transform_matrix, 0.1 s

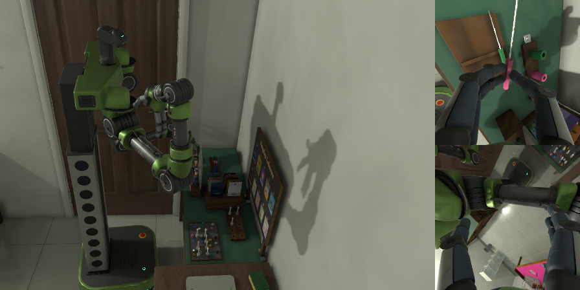R 188 -405 1503, -23 36 -90, 56 -71 -43, 126, tips 0 -75 146, 12 74 147, -12 74 147. L 523 342 798, 52 2 -85, 79 -40 47, 5, tips 0 11 145, 12 -11 146, -12 -11 146. Base. Camera 151 -1526 2165, 22 80 -56, 97 -20 9
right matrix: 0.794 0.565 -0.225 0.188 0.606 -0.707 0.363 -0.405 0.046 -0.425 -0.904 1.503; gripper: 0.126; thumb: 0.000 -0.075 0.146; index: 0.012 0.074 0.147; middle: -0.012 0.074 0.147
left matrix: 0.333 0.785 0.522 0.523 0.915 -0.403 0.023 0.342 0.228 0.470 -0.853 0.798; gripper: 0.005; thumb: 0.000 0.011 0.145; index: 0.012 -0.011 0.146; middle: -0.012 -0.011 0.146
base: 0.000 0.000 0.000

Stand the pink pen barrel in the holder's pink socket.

right matrix: 0.794 0.565 -0.225 0.189 0.606 -0.707 0.363 -0.405 0.046 -0.425 -0.904 1.503
left matrix: 0.419 0.584 0.695 0.536 0.757 -0.648 0.088 0.329 0.502 0.489 -0.714 0.807; gripper: 0.000; thumb: 0.000 0.002 0.140; index: 0.012 -0.003 0.143; middle: -0.012 -0.004 0.143
